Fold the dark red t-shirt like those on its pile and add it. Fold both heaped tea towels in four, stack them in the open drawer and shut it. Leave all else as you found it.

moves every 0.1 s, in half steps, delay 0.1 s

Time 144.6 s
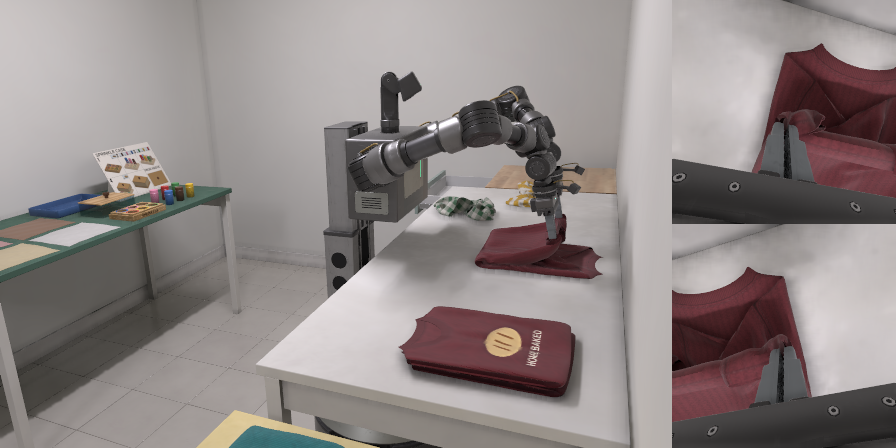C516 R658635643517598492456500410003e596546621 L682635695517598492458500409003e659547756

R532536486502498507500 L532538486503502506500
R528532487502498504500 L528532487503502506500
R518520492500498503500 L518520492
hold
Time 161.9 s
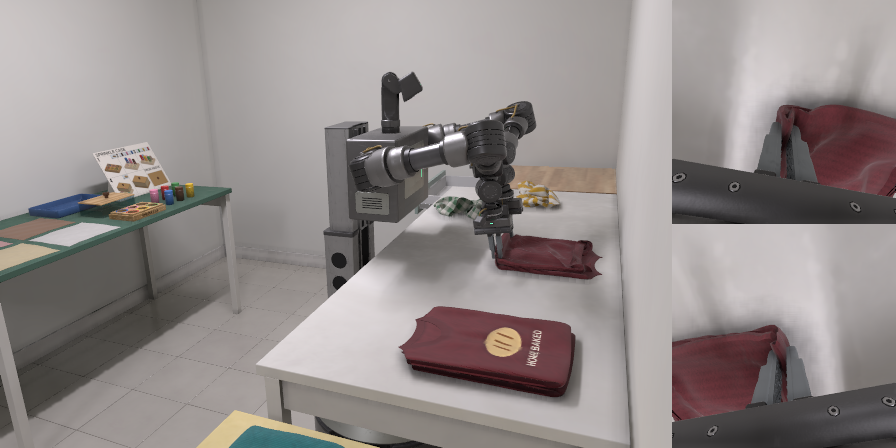C516 R620650662513599494410515542008e594550616 L644650712513599494590486458008e663553762

R514432494 L514432494e485444519
R518430492 L519430491
R521428489 L519428491
R524424489500500497500 L521424489499500499500e475438518
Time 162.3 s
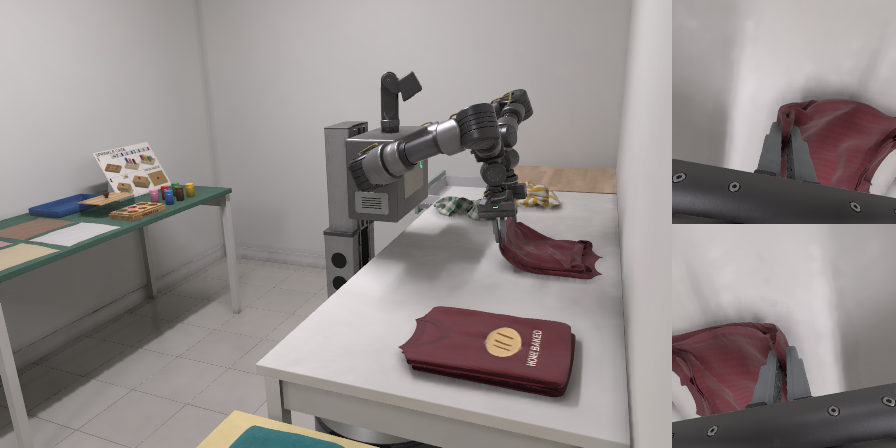C516 R623637661513599494410514542008e589541616 L647637710513599494590486458008e660543766

R522424490 L522422490e465426517
R521422492 L521422492498500496500e464432516
R517420491497500497500 L517420493
R514420494e465440517 L514420494498500496500
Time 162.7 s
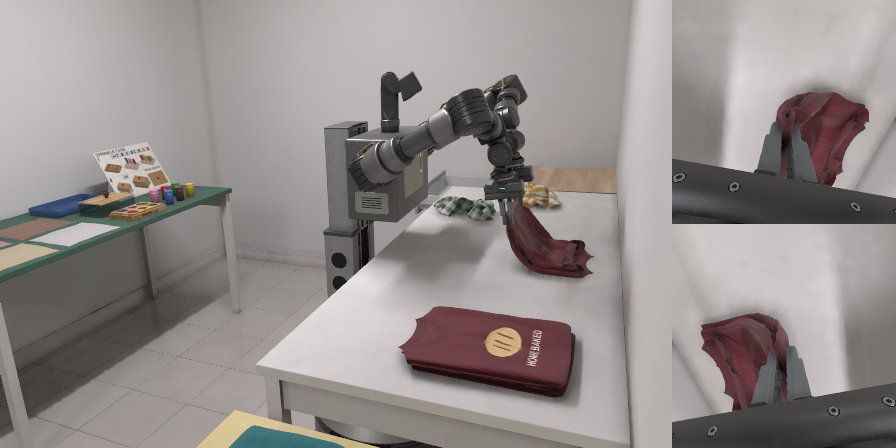C516 R627623659514599494411515542008e584534616 L650623709514599493589485458008e655533769

R507420498498500496500e459432525 L508420497
R503422500498500496500e459438522 L503422500498500496500e461444516
R500424500497500494500e461450516 L497422500497500494500e453438517
R499426499497500494500 L499426499498500493500e453444517
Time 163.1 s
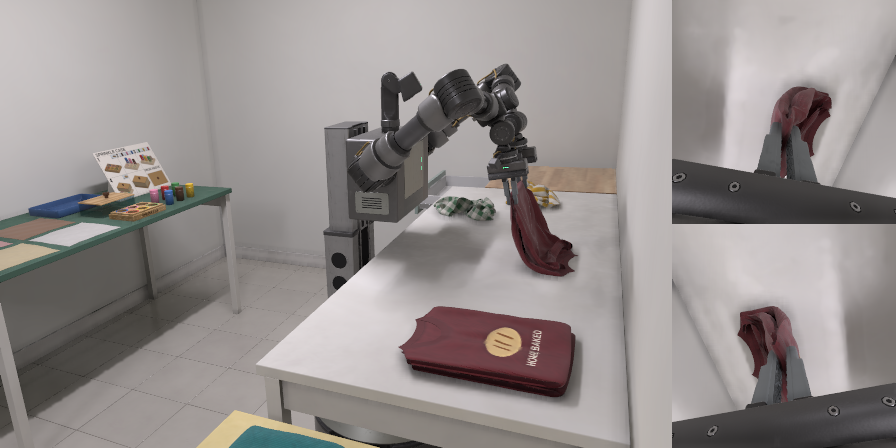C516 R629607658516598492411518542008e577522620 L652607708516598492589482458008e649523772

R499428499497500494500 L500430500498500493500e461456516
R500430500497500494500e461456519 L500432500497500494500
R501436501497500494500e457452526 L500434500497500494500
R500438503495500493500e460458526 L500438503497500494500
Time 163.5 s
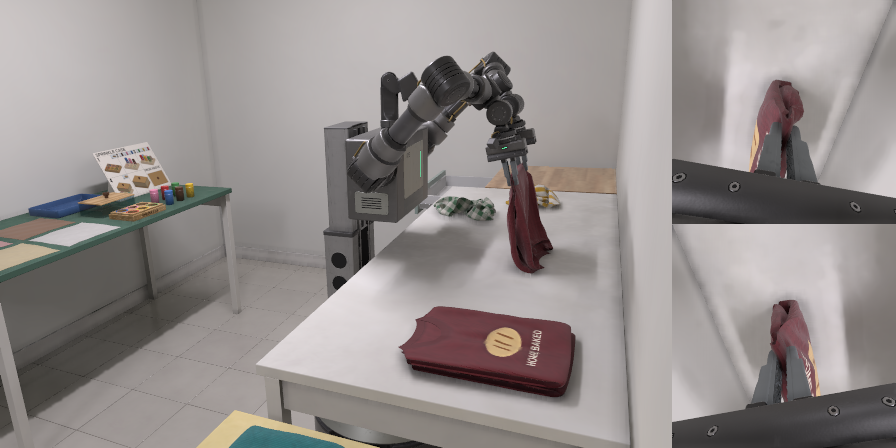C516 R629593658520598491412522542008e570514623 L652593708520597490588478458008e641513776

R499444501495500493500e467470519 L499444501497500492500e462466512
R500450500498500493500e475476513 L500452500e458464511
R500470497498500496500 L500468497498500496500e466474505
R500488497
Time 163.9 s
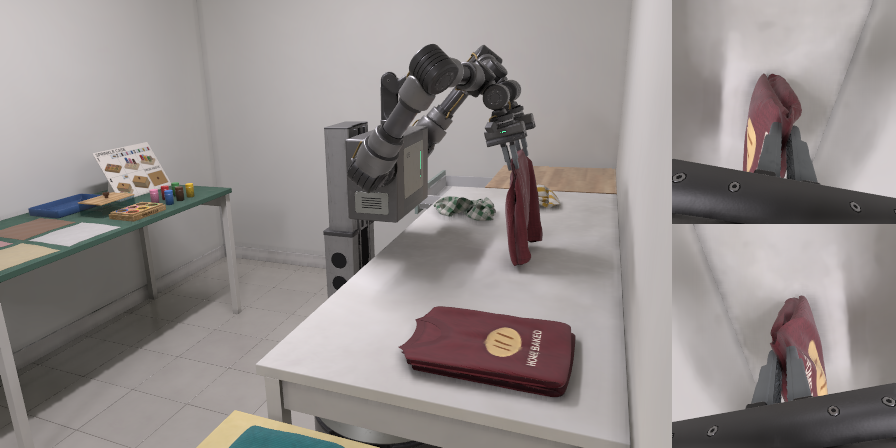C516 R629580658525596489413527541008e562506627 L652581708524596488587473459008e632505779

hold
hold
hold
hold
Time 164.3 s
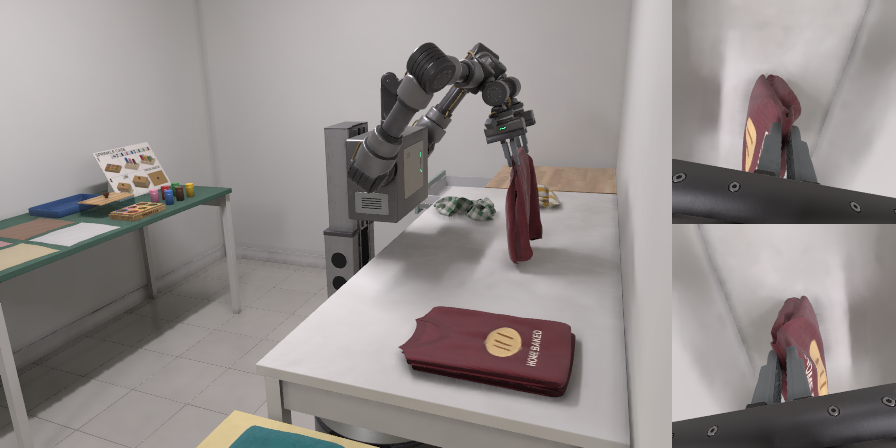C516 R629580658525596488413527541008e562506628 L652580708525596488587473459008e632505779

R497500500
R497500500
L499500501
hold
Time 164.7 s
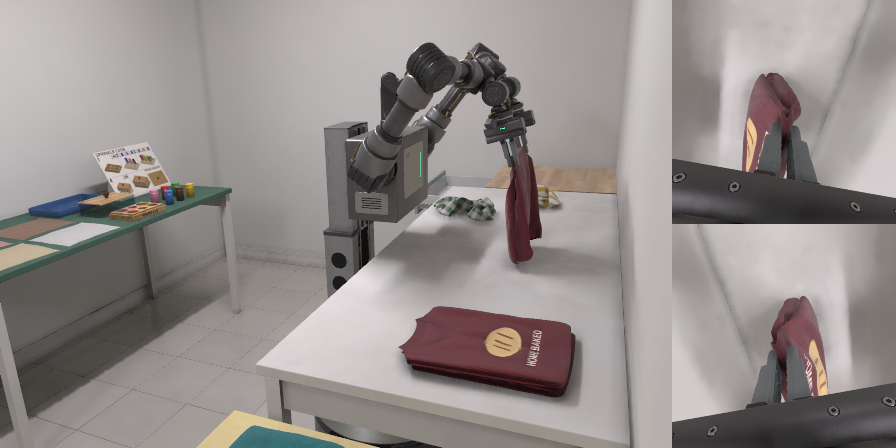C516 R629580658525596488413528541008e562506628 L652580708525596488587473459008e632505779

hold
hold
hold
hold
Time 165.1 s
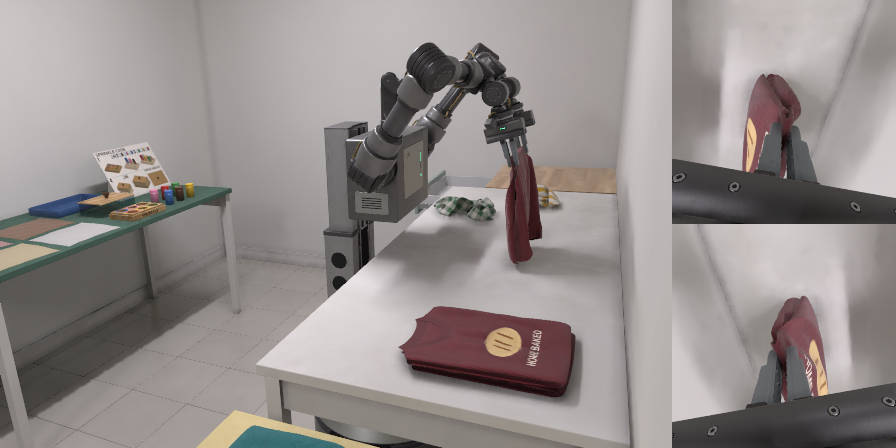C516 R628580658525596488413528541008e562506628 L652580708525596488587473459008e632505779

hold
hold
R500490500e500490497 L500490500e499490499
R500476500e500476497 L500476500e499474499
R500458500e499460499 L499458499e499458499
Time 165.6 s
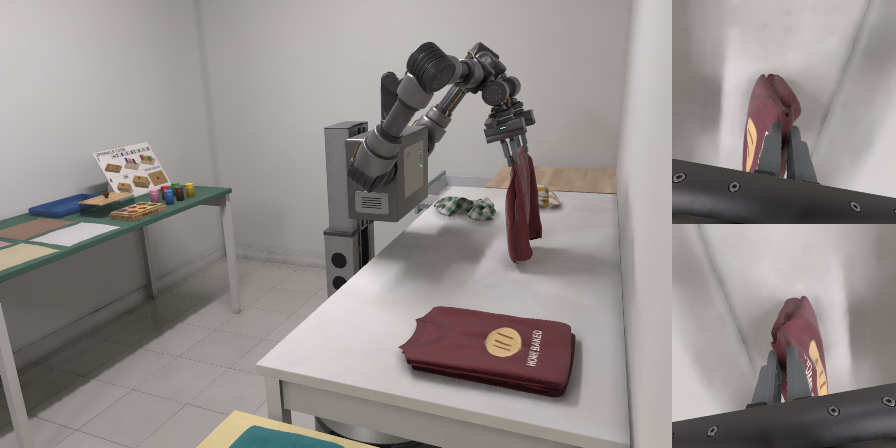C516 R629578658525596488413528541008e562504628 L652578708525596488587473459008e632503779

R497446500e496450502 L497446500e497452500
R497440500e494448503 L499442501e494450500
R499446501e496452502 L499446501e497452500
R499456501e500456500 L500456500e500456500
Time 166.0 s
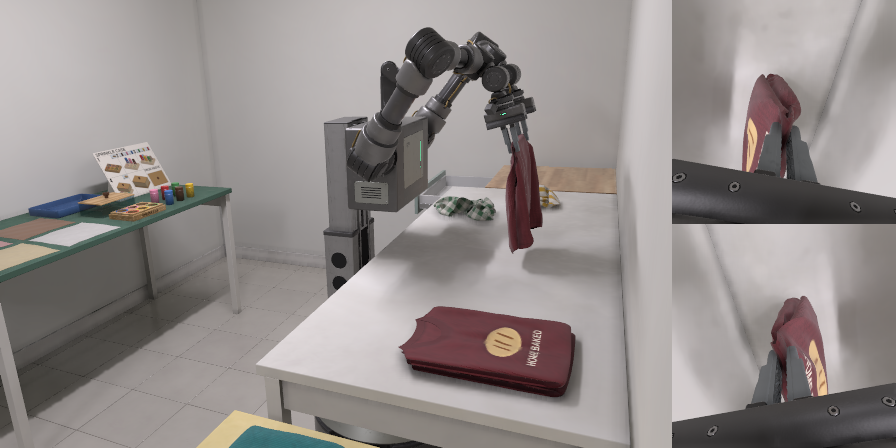C516 R628567658525596488413528541008e561494628 L652567708525596488587473459008e631494779

R500462500e501458499 L501460499e501458499
R501470499e504462496 L500470500e507460498
hold
hold
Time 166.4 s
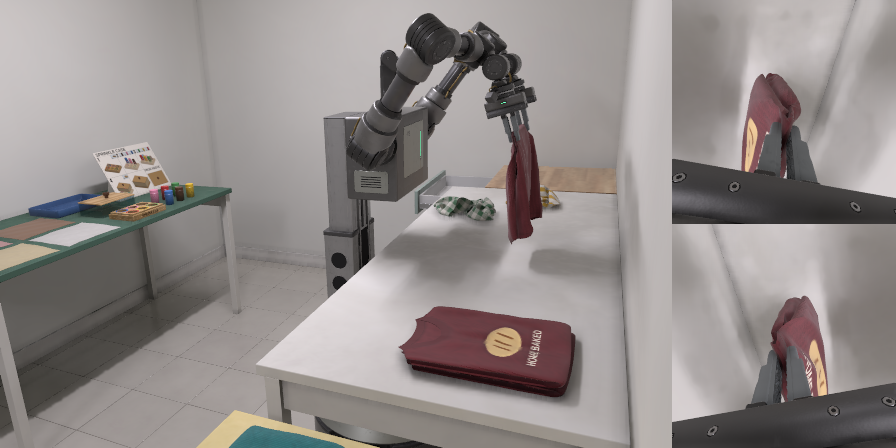C516 R628561658525596488413528541008e562488628 L652561708525596488587473459008e631487779

hold
hold
hold
R499498501 L500498500
hold
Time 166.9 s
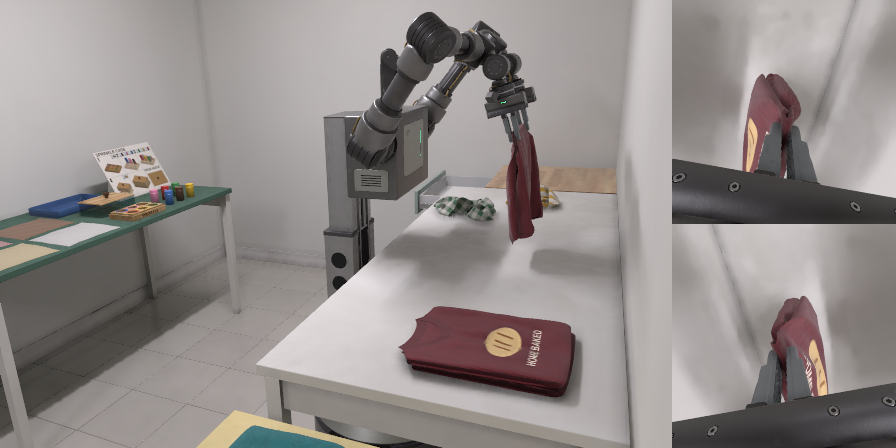C516 R629561658525596488413528541008e562487627 L652561708525596488587473459008e632487779

hold
hold
hold
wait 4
B498500500
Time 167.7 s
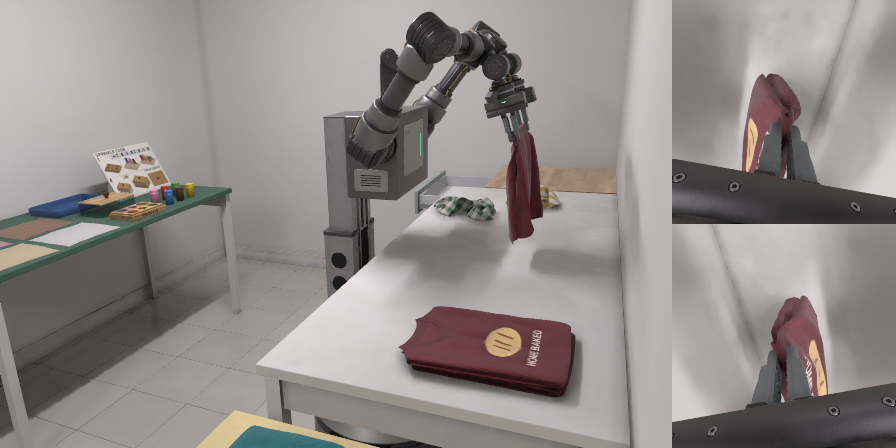C516 R628561658525596488413528541008e562487628 L652561708525596488587473459008e632487779

B491500500
B481500500
B469500500
B459500501
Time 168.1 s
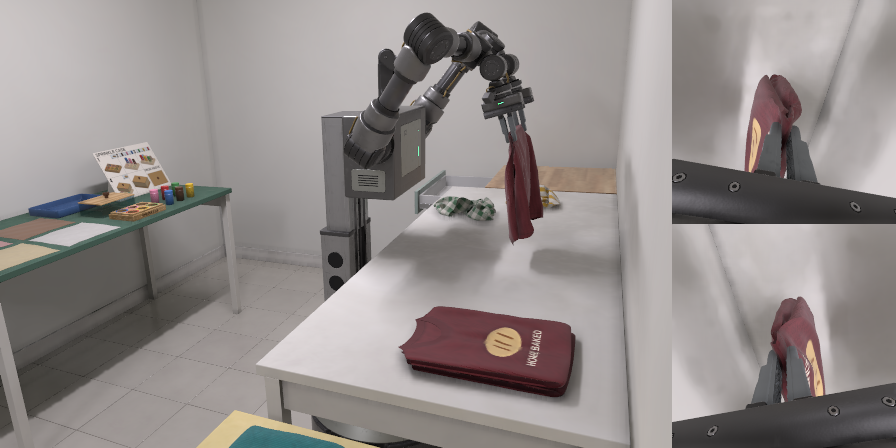C516 R623562660524596488413527541008e556487630 L647562710524596488587473459008e626487781

B450500501
B443500501
B437500501
B432500501
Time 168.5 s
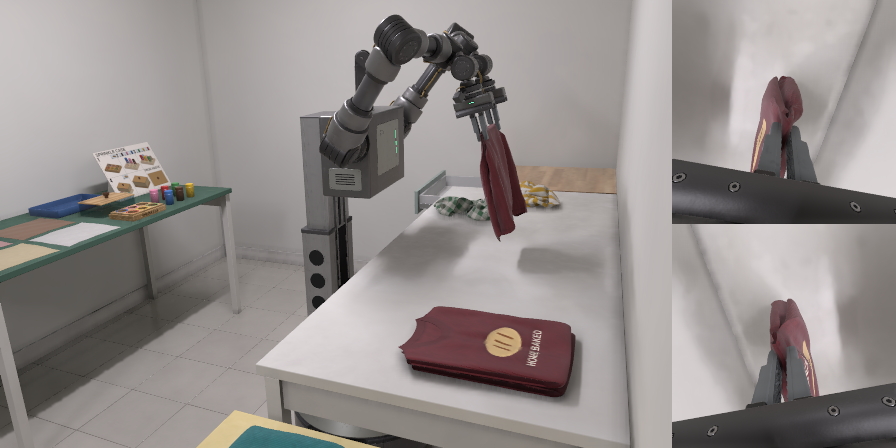C516 R602561671525596488413527541008e535487640 L625561720525596488587473459008e605487791

B429500501
B429500501
B430500501
B434500501
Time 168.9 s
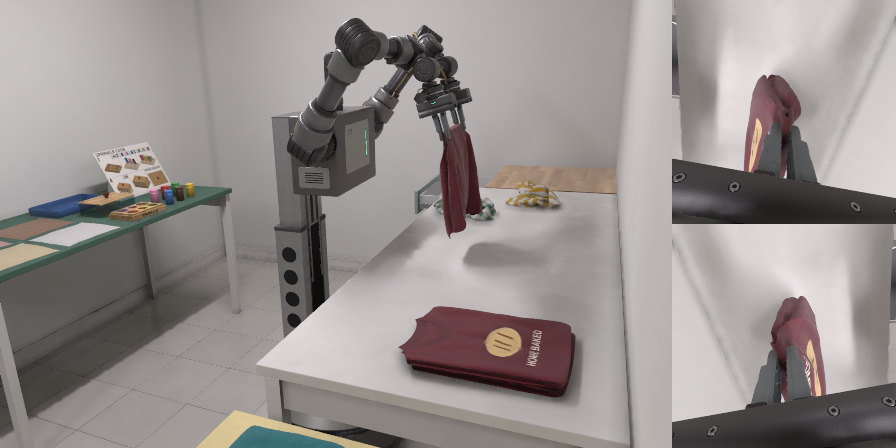C516 R578561682525596488413528541008e516487649 L601561732525596488587473459008e585487801

B438500501
B445500500
B453500500
B462500500
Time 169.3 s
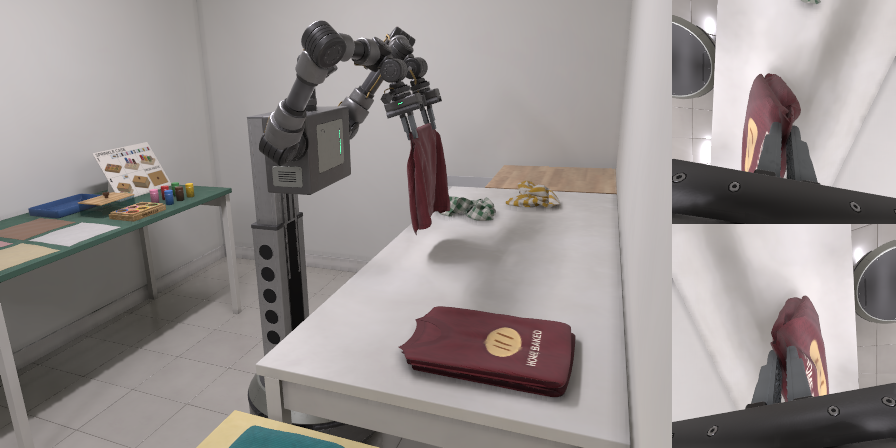C516 R556561692525596488413528540008e493487660 L579561742525596488587472459008e561487812

B473500501
B485500500
hold
hold
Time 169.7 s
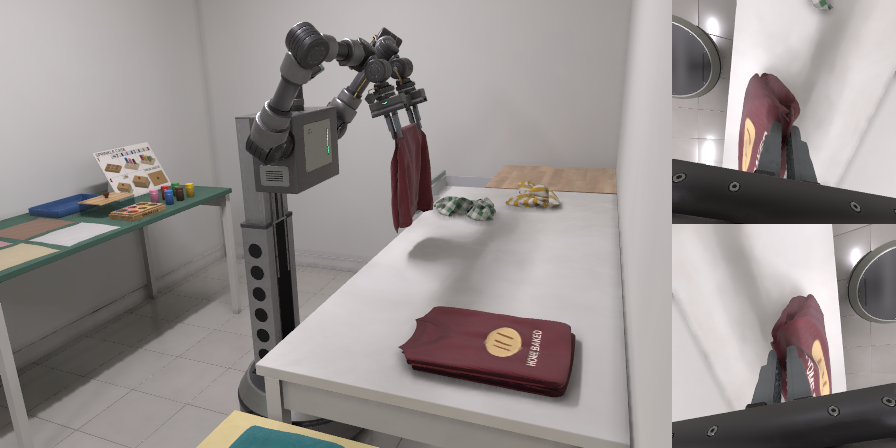C516 R547561697525596488413528540008e481487665 L570561746525596488587472459008e550487817

hold
hold
hold
hold
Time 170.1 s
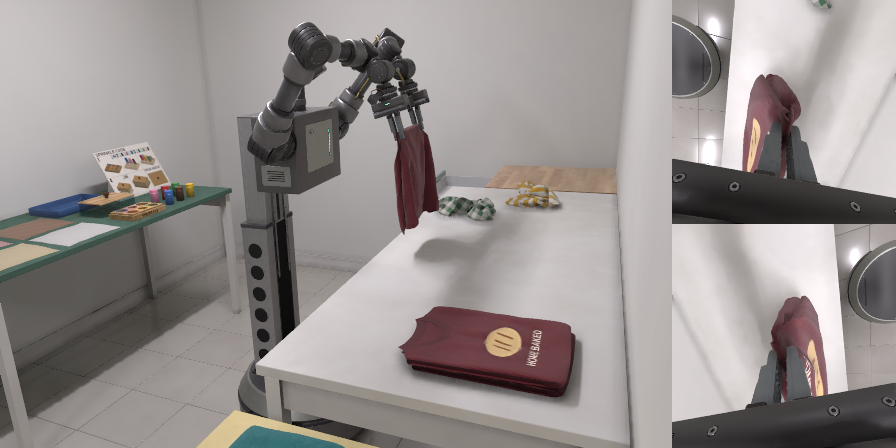C516 R548561696525596488413527540008e482487665 L571561746525596488587473459008e550487817

hold
hold
hold
hold
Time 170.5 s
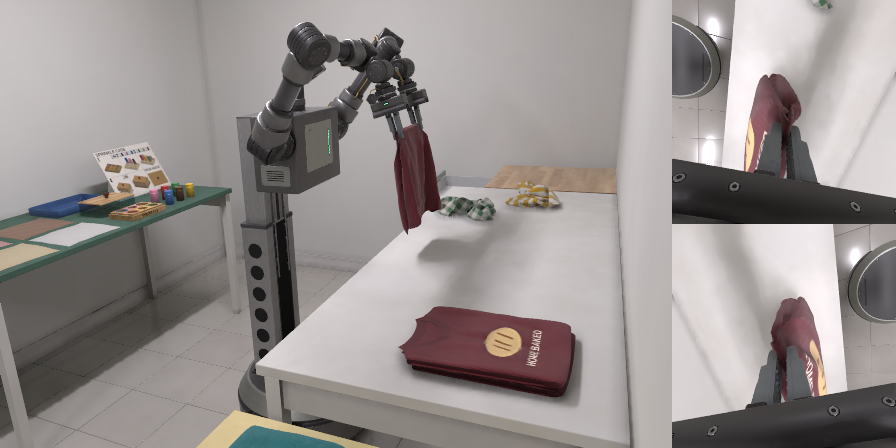C516 R548561696525596488413528540008e481487665 L571561746525596488587473459008e550487817

hold
hold
hold
hold
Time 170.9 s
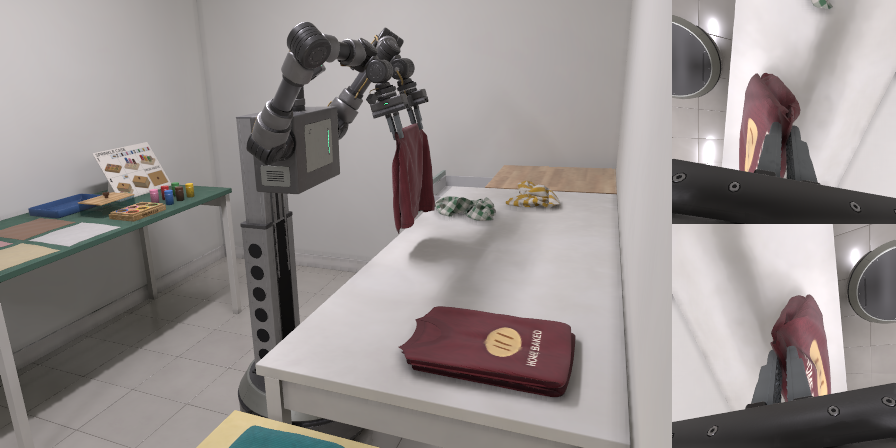C516 R548561696525596488413528540008e481487665 L571561746525596488587473459008e550487817

hold
hold
hold
hold
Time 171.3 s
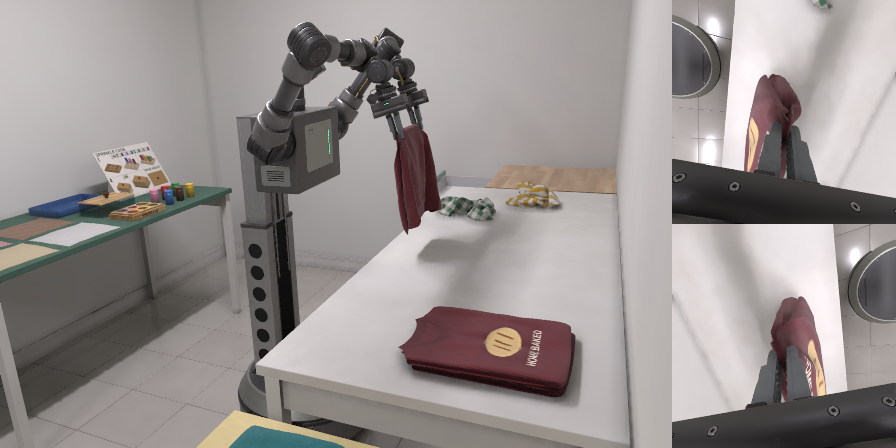C516 R548561696525596488413528540008e482487665 L571561746525596488587473459008e550487817

hold
R500500500
hold
hold
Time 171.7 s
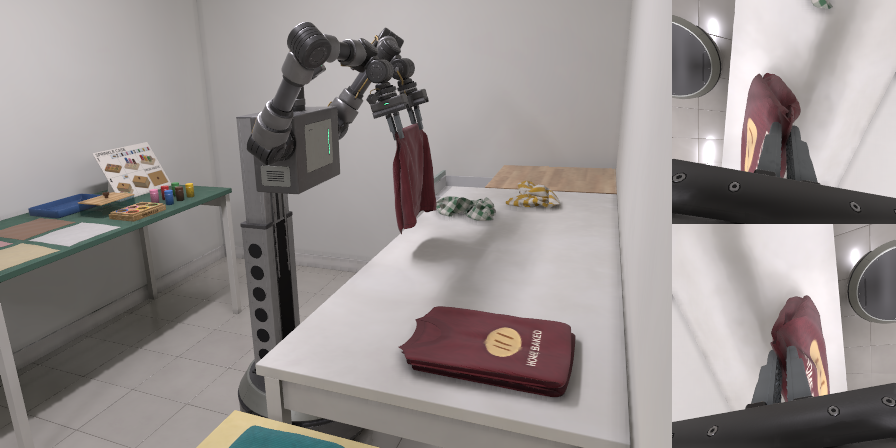C516 R548561696525596488413528540008e482487665 L571561746525596488587473459008e550487817

hold
hold
hold
hold
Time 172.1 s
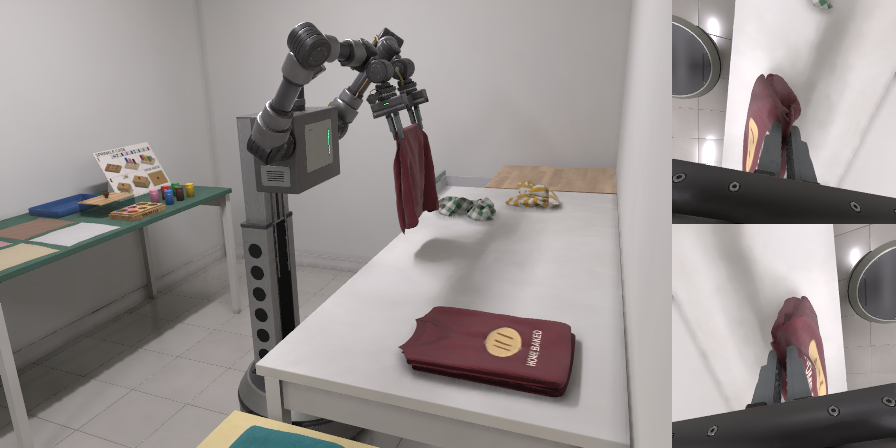C516 R548561696525596488413528540008e482487665 L571561746525596488587473459008e550487817

hold
hold
hold
hold
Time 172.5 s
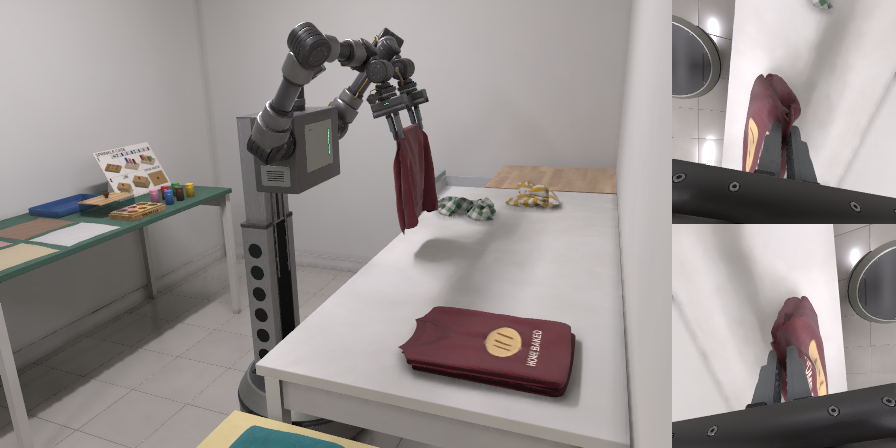C516 R548561696525596488413528540008e482487665 L571561746525596488587473459008e550487817

hold
hold
hold
hold
hold
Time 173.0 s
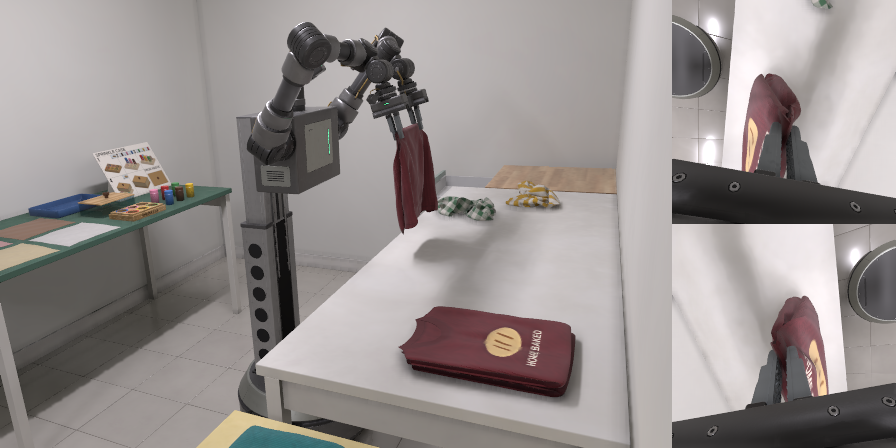C516 R548561696525596488413528540008e482487665 L571561746525596488587473459008e550487817

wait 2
B500500498
B500500491
B500500481
B500500469
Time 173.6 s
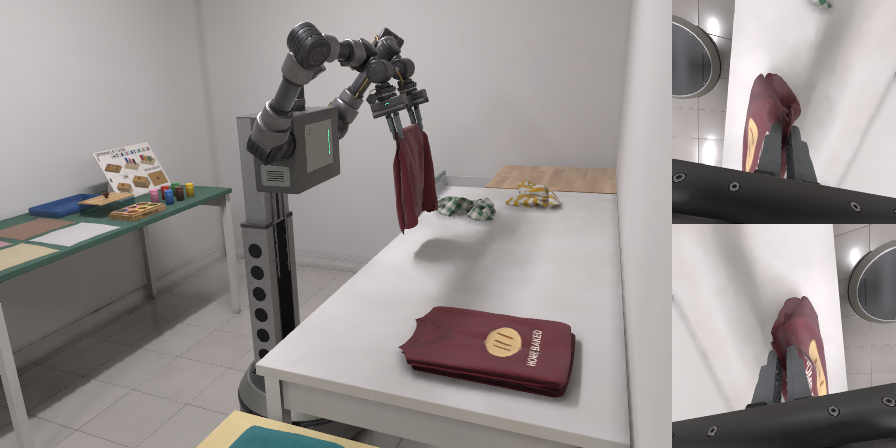C516 R547561695525596488413528541008e481487665 L571561745525596488587473459008e551487816

L498500496 B500500459
R497500494 B500500450
B500500442
L499498499 B500500435
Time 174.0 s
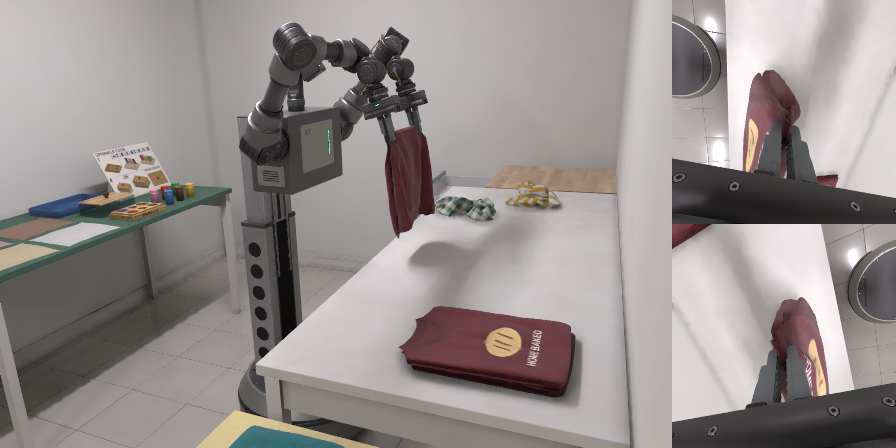C516 R538561685523596485418528550008e469487662 L567561732523596485582473450008e555487805

R497498500 B500500428
B500500423
L496500499 B500500419
R497500500500502500500 B500500417
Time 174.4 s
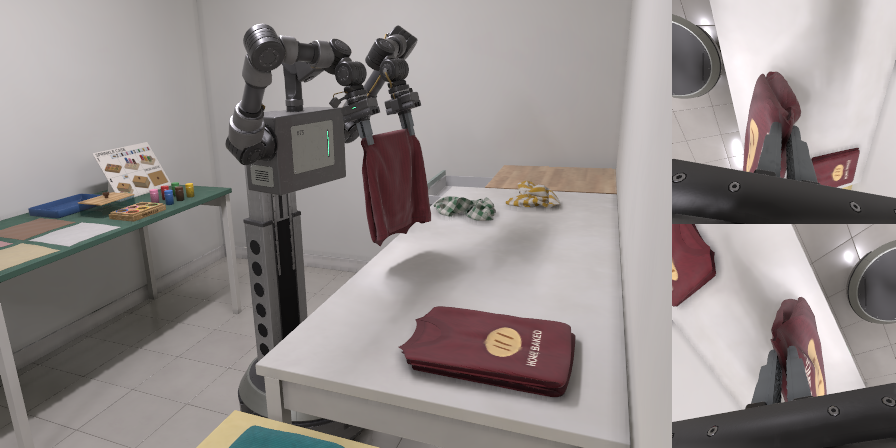C516 R519561669520596481430528566008e446487661 L557561709520596481570473434008e559487783

L497500500500502500500 B500500415
B500500415
B500500416
R499498501 B500500418
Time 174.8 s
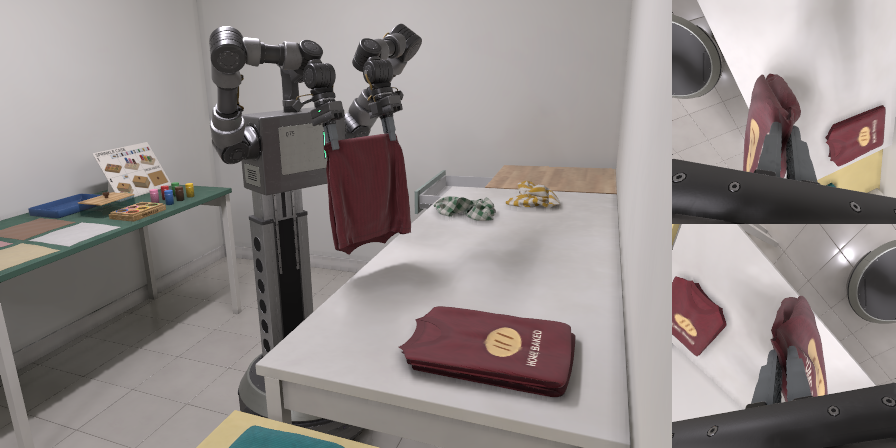C516 R489562655514596476451527582008e414487667 L536562683514596477549473417007e558487750

B500500424
B500500429
R501498501 L501498501 B500500436
L503498503 B500500443
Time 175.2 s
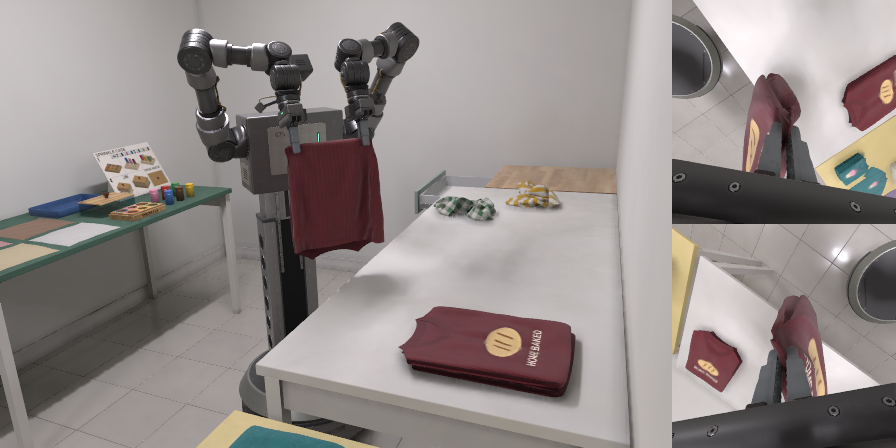C516 R462561649509596474469527591008e393487677 L514562667508596474531473409007e551487728

B500500451
R501500501 B500500461
B500500471
R504500501 B500500481
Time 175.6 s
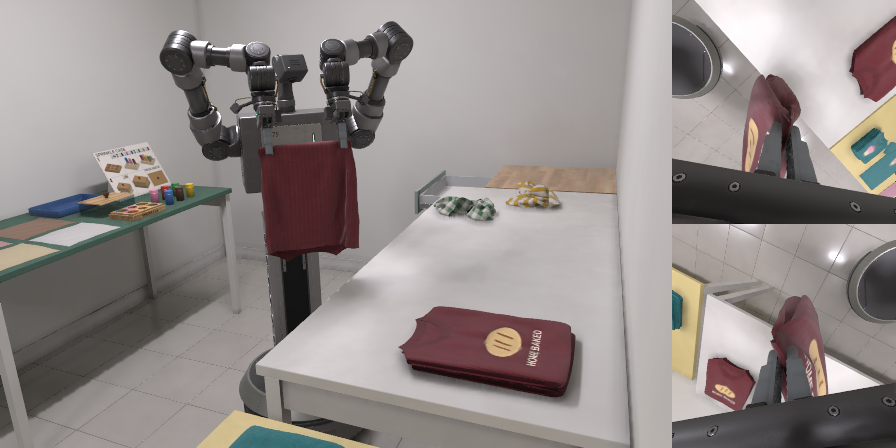C516 R446561649505596473482528594008e382487685 L500561660505596473518473406007e545487717

L504500501
L506500503
R503498500500500500500
hold
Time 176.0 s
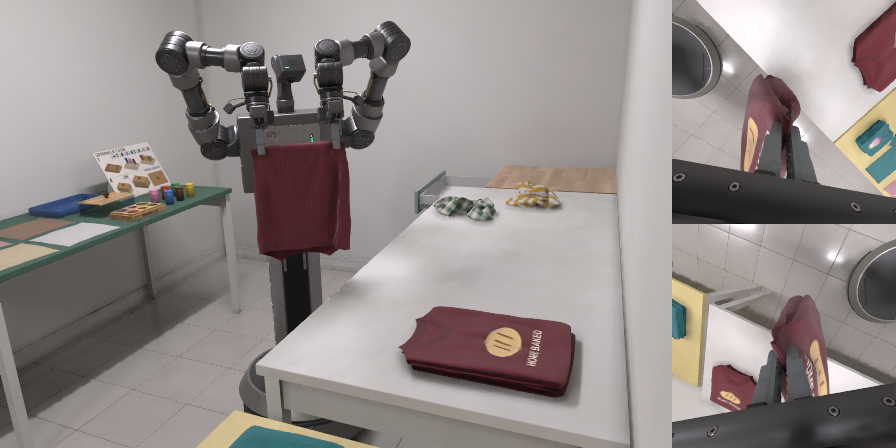C516 R444561649504596473484527595008e381487686 L498561659504596473516473405007e545487715

hold
hold
hold
hold
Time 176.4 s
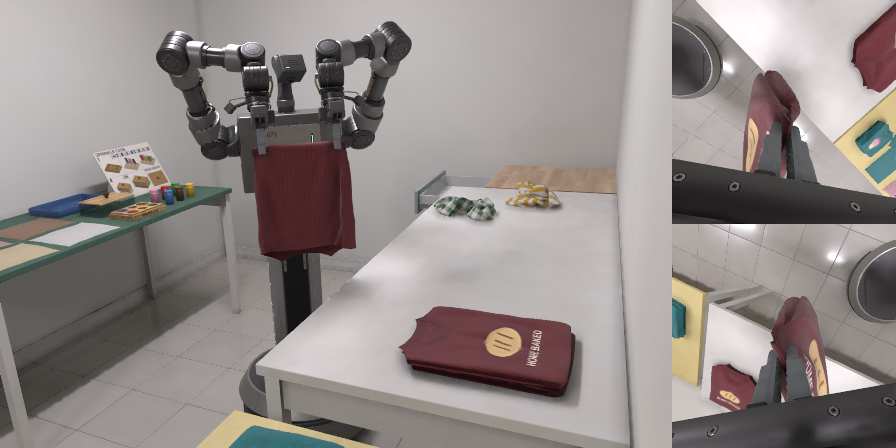C516 R444561649505596473484527595008e381487686 L498561659504596473516473405007e545487716

hold
hold
B502500500
B508500499
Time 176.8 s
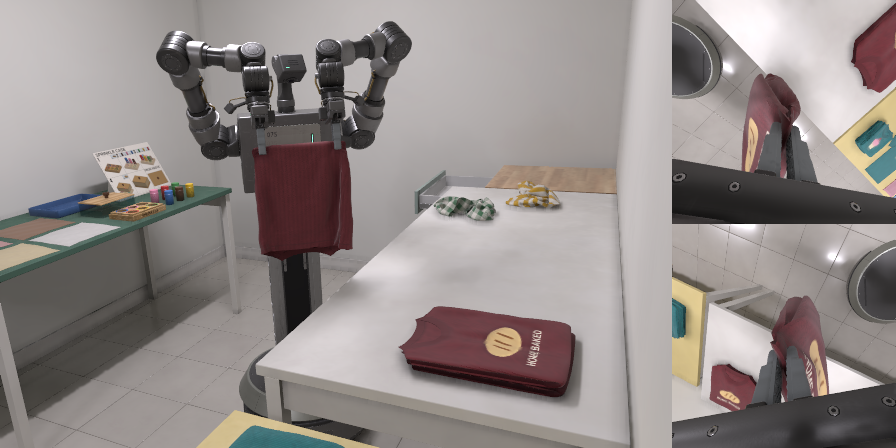C516 R444561649504596473484527595008e381487686 L498561659504596473516473405007e545487716

B517500499
B525500499
B533500499
B540500498
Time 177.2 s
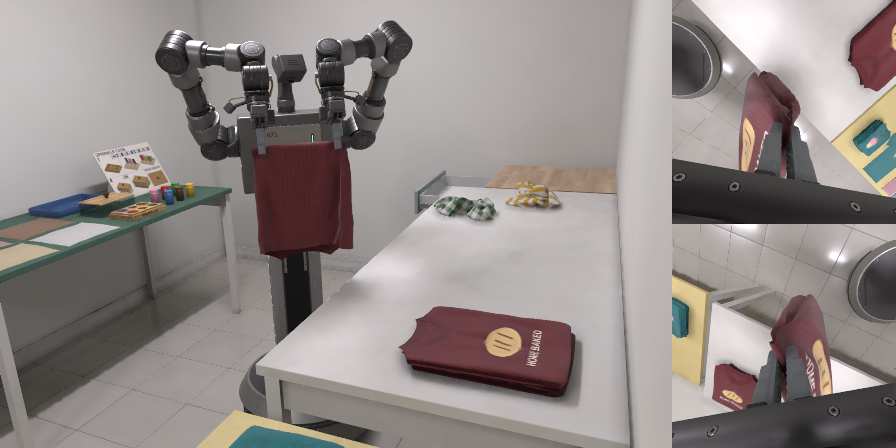C516 R445561644505596472484528595008e382487680 L499561654504596473516472405007e546487710

B547500498
B552500498
B558500498
B563500498
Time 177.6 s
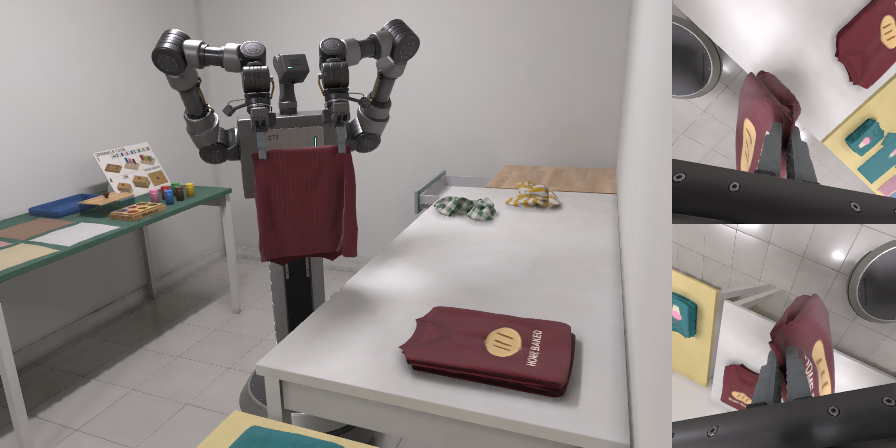C516 R448561622504596473484528595008e386487656 L502561632504596473515473405007e550487685

B567500497
B571500497
B574500497
B575500497
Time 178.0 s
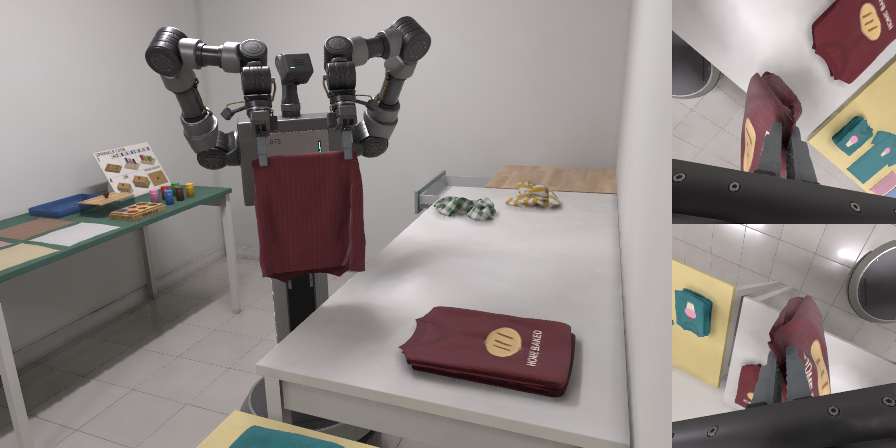C516 R452561594504596473485527595008e390487628 L506561603504596473515473405007e554487656

B576500497
B575500497
B574500497
B572500497
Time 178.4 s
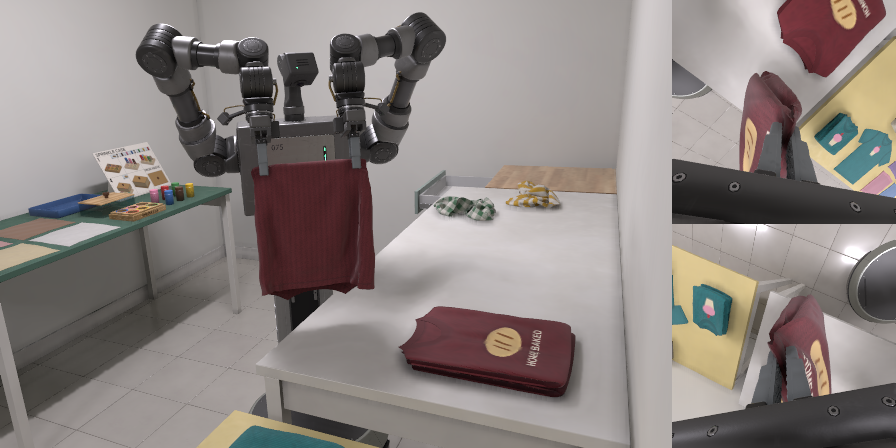C516 R456561567504596473486527595008e393487605 L510561576504596473514473405007e558487632

B569500497
B565500497
B561500497
B556500498
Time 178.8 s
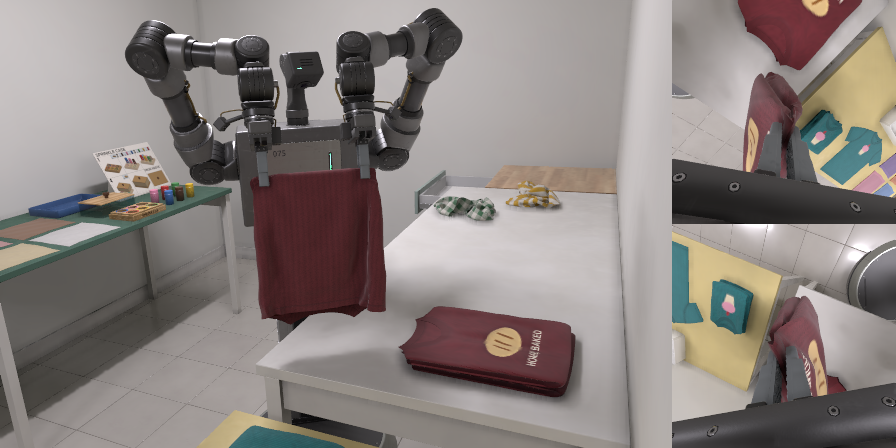C516 R459562535504596473486527595008e398487571 L514562544503596473513473405007e563487596

B549500498
B544500498
B537500499
B529500499
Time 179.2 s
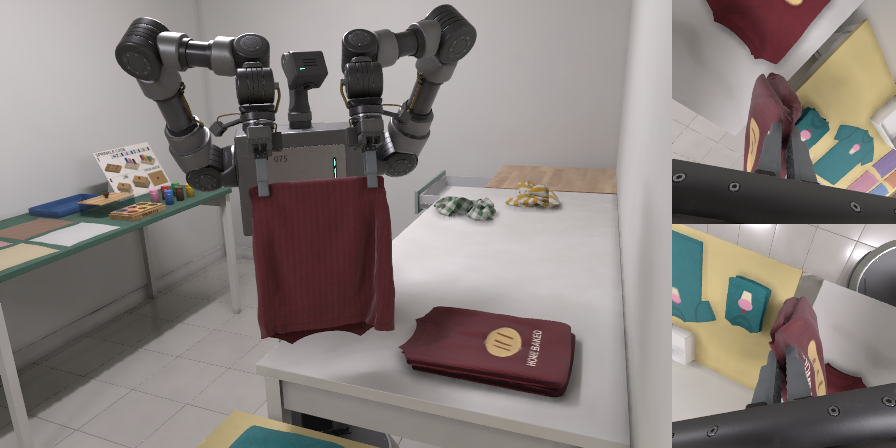C516 R462561516504596473487527595008e400487553 L516562524503596473513473405007e565487578

B520500499
B513500500
hold
hold
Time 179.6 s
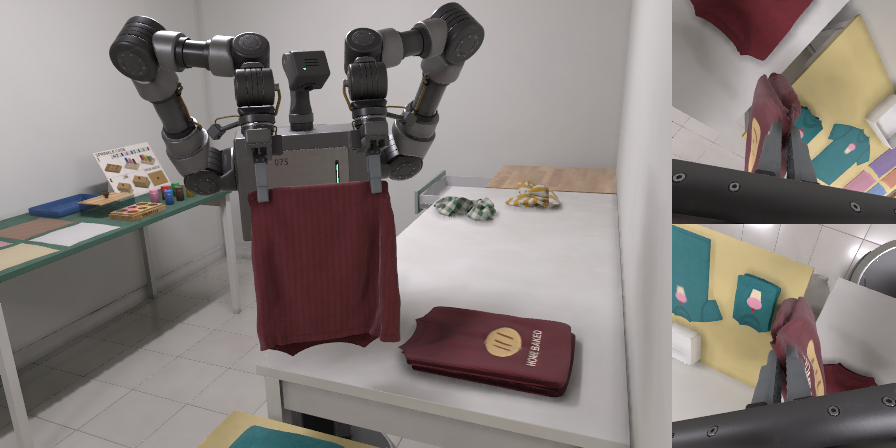C516 R463562508503596473487527595008e401487547 L517562516503596473513473405007e566487571

hold
hold
hold
hold
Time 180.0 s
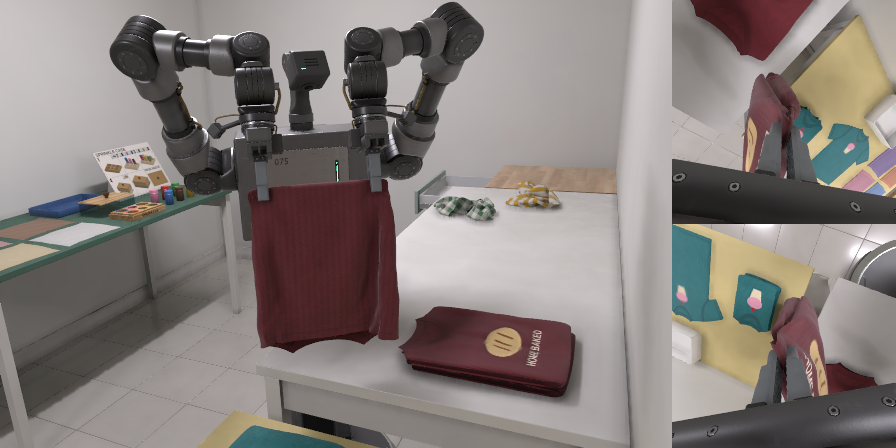C516 R463561509504596473487528595008e401487547 L517561517503596473513473405007e566487572

hold
hold
hold
hold
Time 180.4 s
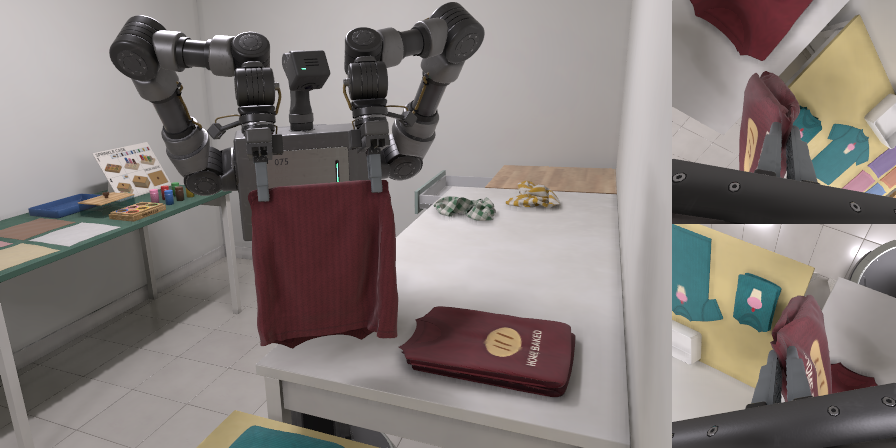C516 R463561508504596473487527595008e401487547 L517561516503596473513473405007e566487572

hold
hold
B500500502
B500500509
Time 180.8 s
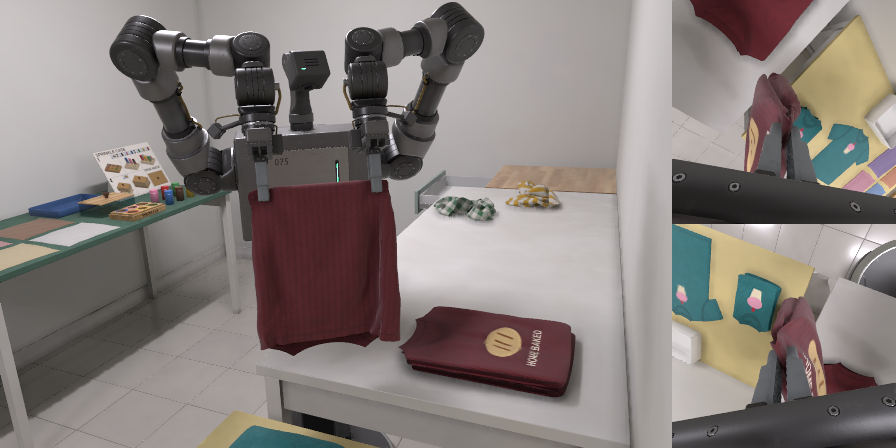C516 R463561508504596473487527595008e401487547 L517561516503596473513473405007e566487572

B500500521
B500500533
R504500501 L504500501 B500500544
L506500503 B500500554
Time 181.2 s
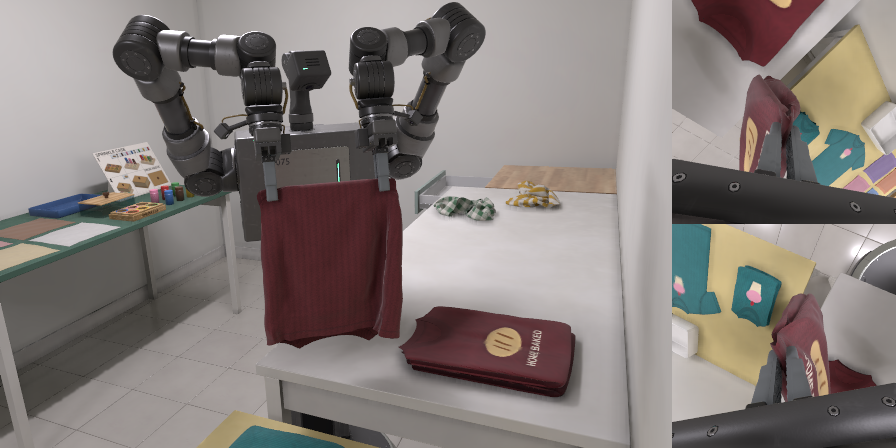C516 R470561508506596473481527594008e408487542 L524561519505596473519473406007e570487579

R504500501 B500500563
B500500570
B500500576
R501498501 B500500580
